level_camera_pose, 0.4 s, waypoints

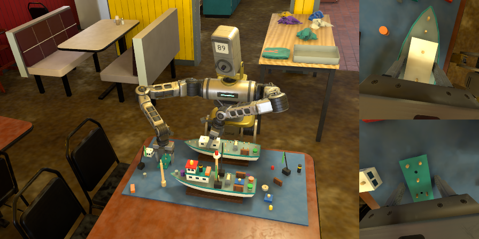R -158 1190 1413, 0 100 0, 96 0 -28, 76. L 96 1104 1449, -34 94 9, 27 0 96, 70. Base. Camera 1212, -4 55 84, 100 6 0
R460798603500600500596500472076 L524776612466594509527500596070 B500500500

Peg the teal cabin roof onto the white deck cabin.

R460798603500600500596500472036 L524776612467594509527500596070
